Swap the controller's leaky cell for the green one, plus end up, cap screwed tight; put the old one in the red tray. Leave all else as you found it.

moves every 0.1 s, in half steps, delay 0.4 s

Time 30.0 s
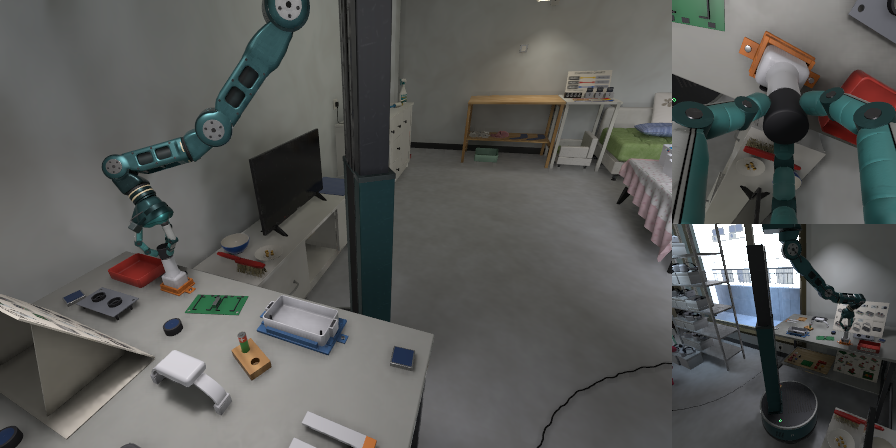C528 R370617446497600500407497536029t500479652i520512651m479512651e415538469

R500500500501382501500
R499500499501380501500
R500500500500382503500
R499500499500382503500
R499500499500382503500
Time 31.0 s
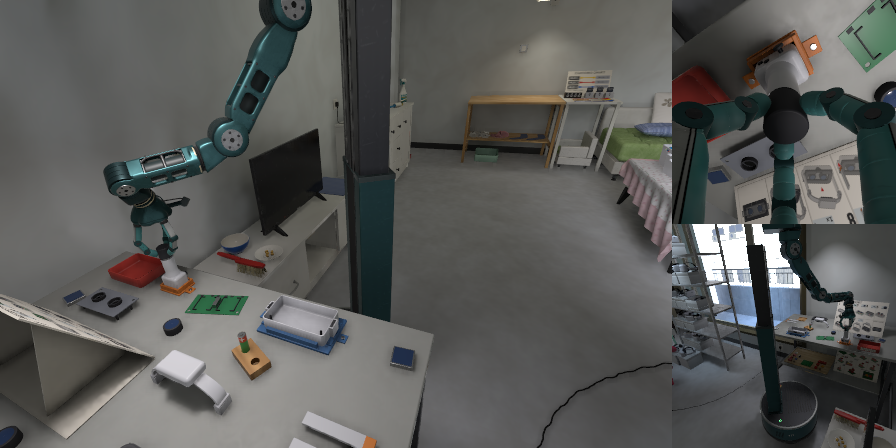C528 R370617446502600497521497402029t500479652i520512651m479512651e429546462

R499498499497428503500
R499498499499458501500t500517492i477488487m523488487
Ri477488487
R500500500499498501500i477488487
Ri477488487
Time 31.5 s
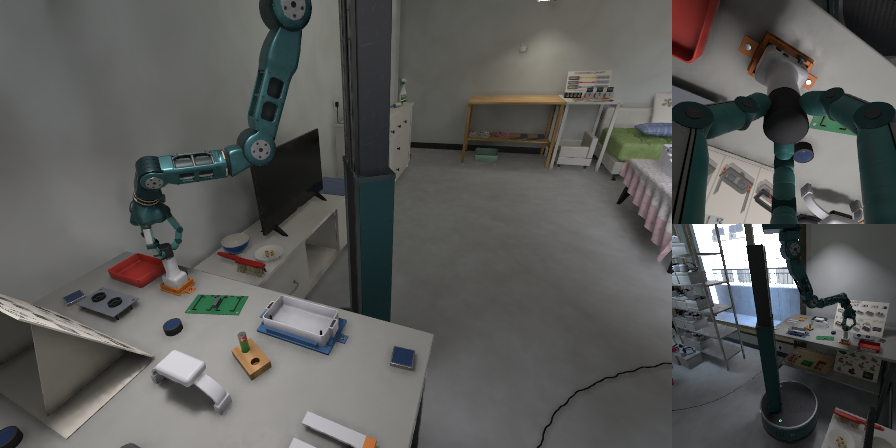C528 R370617446503600500594497467029t500479652i520512651m479512651e443554471

Ri477488487m523488488
Rt500513494i482491491m518491491
Rt500504499i494497498m506497498
Rt500499500i501500500m499500500
Rt500499500
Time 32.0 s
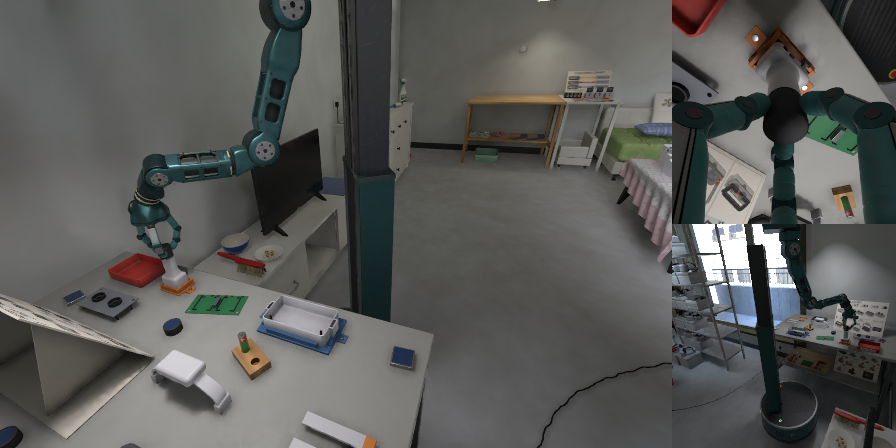C528 R370617446503600500599497485029t500479652i520512651m479512651e445555472

R500500500500506500500t500499500i501501500m499501500
R500500500500528500500t500498500i501501500m498501500
R500500500500554500500t500497500i503502500m497502500
R501500499500584500500t500497499i502501499m498501499
R501500499500606500500t500496500i502501500m499500500
R499500499501616499500
